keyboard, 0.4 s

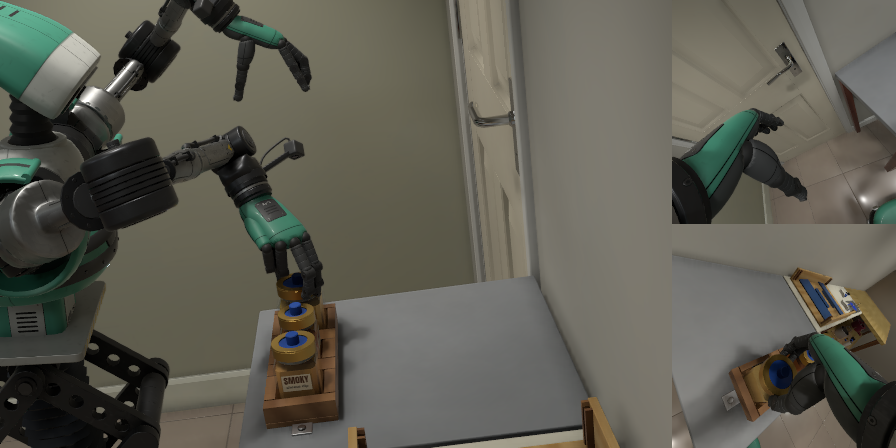R -148 618 1396, 1 100 1, 58 1 -82, 62, tips 12 9 124, 23 86 126, 6 85 125, -10 43 56, -22 41 51. L -171 403 1747, 0 100 0, -100 0 -8, 96, tips 15 12 123, 21 -106 124, 4 -106 125, -13 -107 122, -28 -104 102. Base. Camera 1623, -5 36 93, 99 14 0

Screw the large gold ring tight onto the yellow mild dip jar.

R> r1 z16 thumb 2 -9 -1 index 0 7 0 middle 1 9 0 ring 0 -2 5 little -1 0 3
